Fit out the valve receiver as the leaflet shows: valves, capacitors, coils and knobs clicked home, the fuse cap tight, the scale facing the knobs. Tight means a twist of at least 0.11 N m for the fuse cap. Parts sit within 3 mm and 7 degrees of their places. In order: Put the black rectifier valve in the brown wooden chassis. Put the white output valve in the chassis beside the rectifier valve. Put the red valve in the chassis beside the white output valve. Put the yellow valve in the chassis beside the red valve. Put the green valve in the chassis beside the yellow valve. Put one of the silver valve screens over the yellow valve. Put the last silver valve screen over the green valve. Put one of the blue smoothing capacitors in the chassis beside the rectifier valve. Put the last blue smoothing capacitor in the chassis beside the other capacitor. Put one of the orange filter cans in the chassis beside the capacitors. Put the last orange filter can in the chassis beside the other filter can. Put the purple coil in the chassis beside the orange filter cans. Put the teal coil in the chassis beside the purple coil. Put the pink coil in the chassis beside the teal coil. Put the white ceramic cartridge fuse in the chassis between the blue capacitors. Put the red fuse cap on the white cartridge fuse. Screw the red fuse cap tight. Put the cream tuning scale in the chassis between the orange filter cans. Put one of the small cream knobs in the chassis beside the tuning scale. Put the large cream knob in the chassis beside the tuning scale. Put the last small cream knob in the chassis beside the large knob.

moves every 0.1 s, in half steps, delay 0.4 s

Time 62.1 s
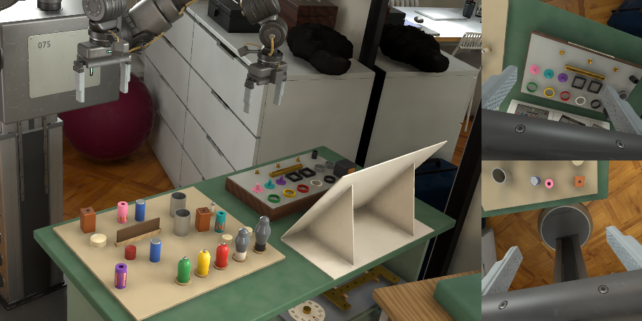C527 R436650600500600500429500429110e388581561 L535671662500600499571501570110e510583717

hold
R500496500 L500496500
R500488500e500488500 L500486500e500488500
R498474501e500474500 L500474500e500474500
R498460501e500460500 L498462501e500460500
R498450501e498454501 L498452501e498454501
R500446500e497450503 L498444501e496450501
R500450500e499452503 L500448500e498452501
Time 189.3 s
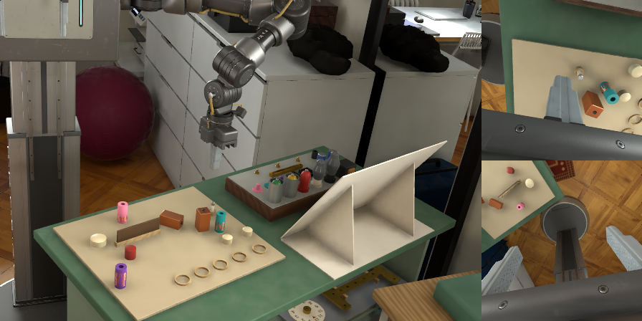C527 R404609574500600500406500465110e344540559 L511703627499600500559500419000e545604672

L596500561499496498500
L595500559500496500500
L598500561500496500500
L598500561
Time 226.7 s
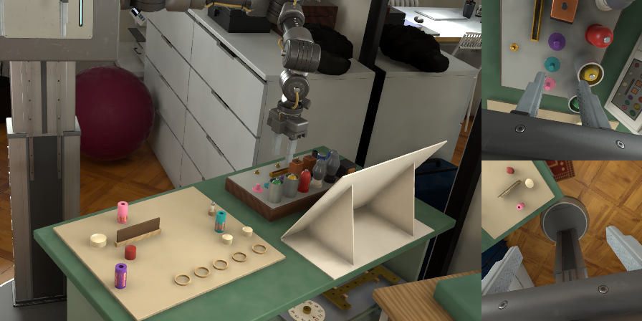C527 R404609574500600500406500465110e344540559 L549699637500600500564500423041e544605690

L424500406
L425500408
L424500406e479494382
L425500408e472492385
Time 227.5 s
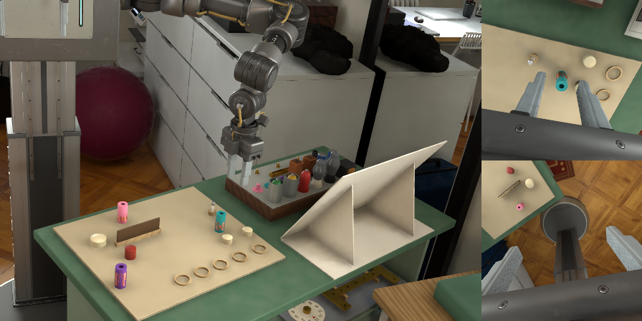C527 R404609574500600500406500466110e344540559 L518699599500600500564500423041e541607646

L425500408
L425500410
L427500407
L425502408e418500412
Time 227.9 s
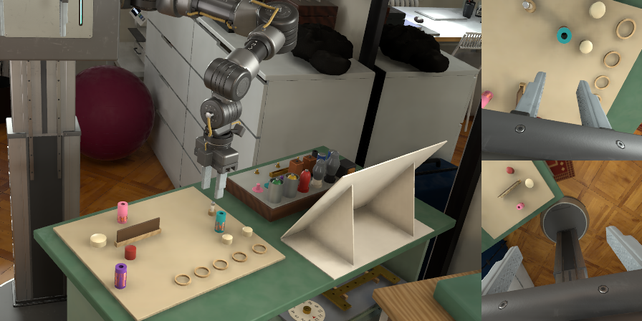C527 R404609574500600500406500465110e344539558 L502698580500600500564500423041e530605624

L425506408e408486416
L425506410e404494422
L427510407e397508431
L428520411e388518436
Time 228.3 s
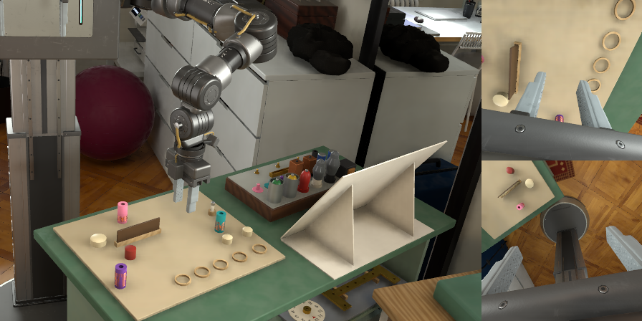C527 R404609574500600500406500465110e344540558 L487699561500600500564501423041e515606605

L434528417
L441538430
L459548451
L477552472
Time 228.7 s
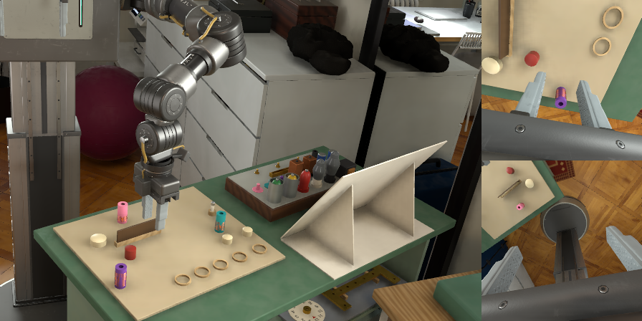C527 R404609574500600500406500465110e344540559 L471701542500600501564501423041e493607590

L495546491
L501532497
L503516501
hold
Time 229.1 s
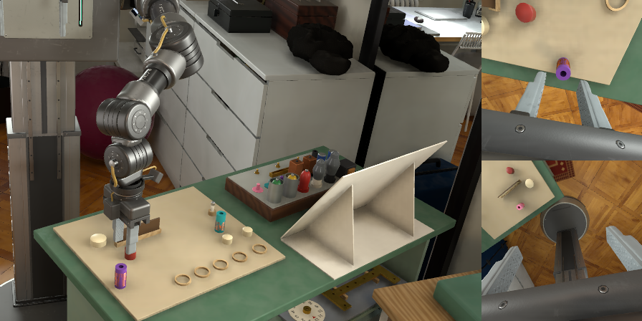C527 R404609574500600500406500465110e344540559 L460709530500600501564501423041e473615584

hold
hold
L503512501
L503524501
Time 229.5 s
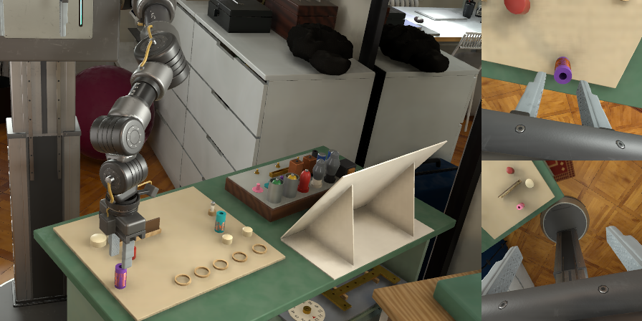C527 R404609574500600500406500465110e344540559 L460714529500600500564500423041e471619584

L503538501
L502542499
L502536499
L499522498
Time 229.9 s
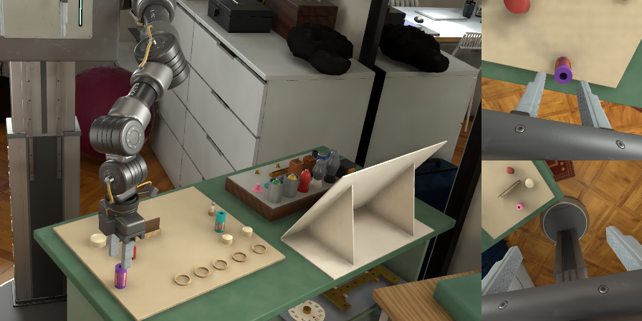C527 R404609574500600500406500465110e344540559 L460716529500600500564500423041e470620584

L500510500
hold
hold
L500500500500500500460
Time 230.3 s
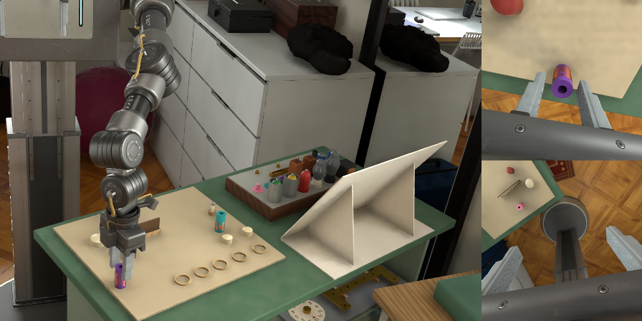C527 R404609574500600500406500465110e344540559 L460723529500600500564500423041e465626584

L500500500
hold
hold
hold
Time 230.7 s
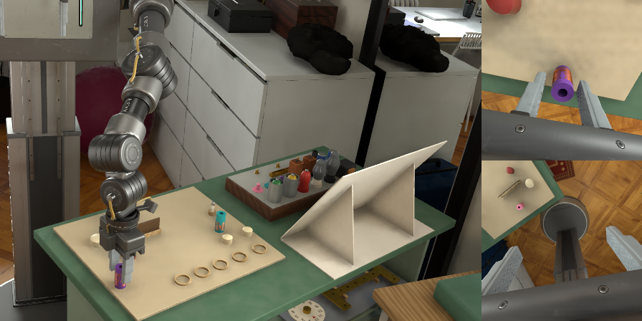C527 R404609574500600500406500465110e344540559 L460724529500600500564500423041e465627584

L500494500
L500488500
L500474500
L501464502
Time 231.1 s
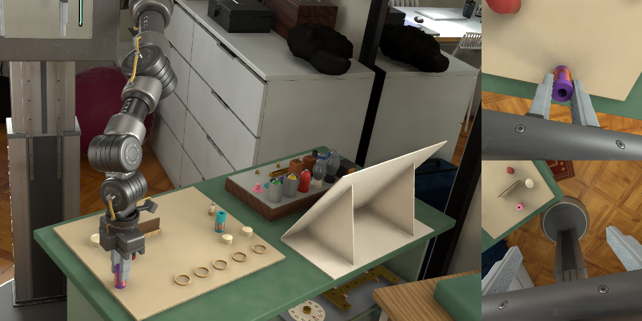C527 R404609574500600500406500465110e344540559 L460724529500600500564500423022e465627584

L501458502
L500460500
L500470500
L500480500
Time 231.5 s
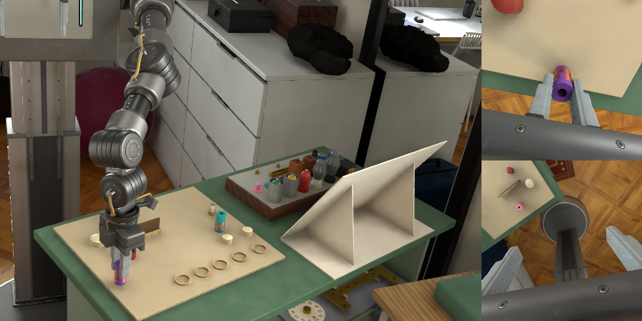C527 R404609574500600500406500465110e344540559 L460720529500600500564500423022e468623584

hold
L500496500
hold
hold
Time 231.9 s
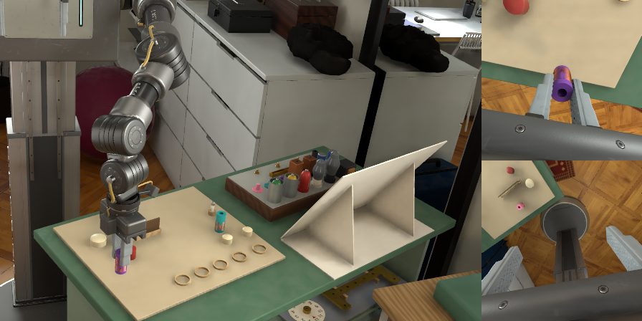C527 R404609574500600500406500465110e344540559 L460713529500600500564500423022e472618584

L501490504
L505478509
L520464527
L536458547
L554460568
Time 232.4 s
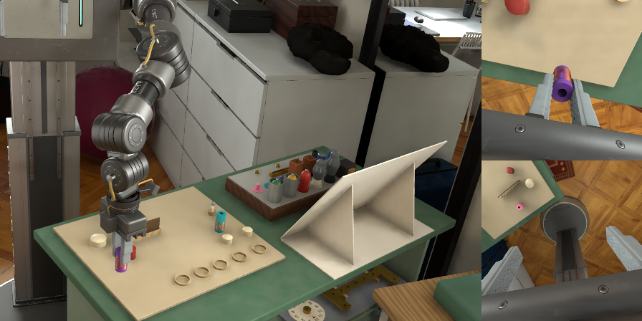C527 R404609574500600500406500465110e344540559 L460713529500600500564500423022e473617584

L563464582
L568472590
L568478588
L568486590
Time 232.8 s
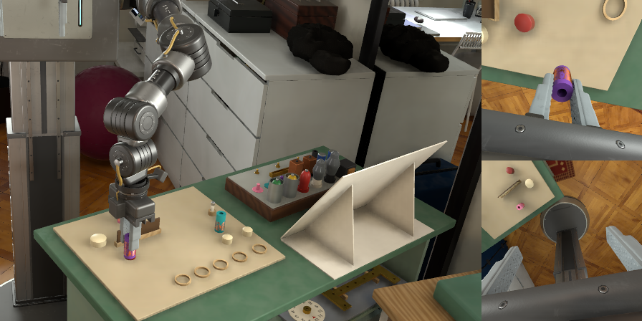C527 R404609574500600500406500465110e344540559 L467705537500600500564500423022e490611589

L571488592e589486577
L570490590e578482576
L571490592
L569492592
